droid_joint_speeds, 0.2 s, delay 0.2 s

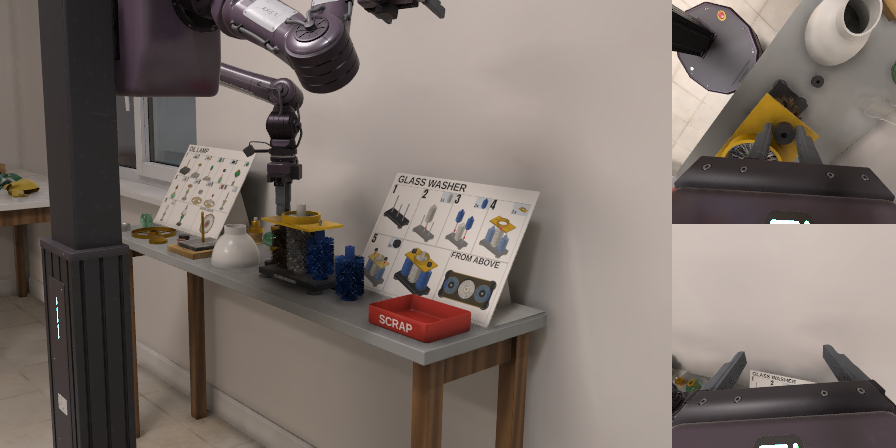R joints -11 66 50 144 -66 -16 -73, 475 -282 1357, 92 23 -32, 26 -96 5, 110. L joints 68 33 -94 91 -74 -19 92, 444 126 911, 0 0 -100, 81 59 0, 33. Torso joints 874. Base. Camera -641 -1403 1221, 62 76 -18, 77 -63 1

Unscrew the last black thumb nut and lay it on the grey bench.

[0.01, 0.02, 0.00, -0.01, 0.00, 0.01, 0.02, 0.00, 0.24, 0.01, -0.23, 0.10, 0.06, 0.17, -0.17, 0.60, -0.005, 0.000, 0.000, 0.00]
